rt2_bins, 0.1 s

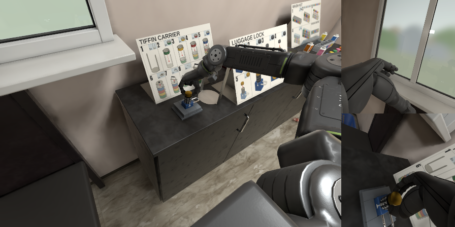R 527 -389 104, -2 -1 -100, 79 61 -2, 29, tips 13 18 104, 20 59 106, 6 60 105, -8 34 55, -18 33 50. L 339 358 528, 80 -39 -46, -57 -75 -34, 81, tips 13 10 103, 18 -89 104, 3 -89 105, -11 -90 102, -24 -88 86. Base. Head -32 46. Camera 120 -43 526, 59 -37 -72, -53 -85 0

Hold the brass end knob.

0 128 128 128 128 128 128 170 128 128 128 128 130 128 128 128 128 128 128 128 128 128 128 128 128 128 128 128 128 0 128 128 128 128 128 128 128 128 128 128 128 128 128 128 128 128 128 128 128 128
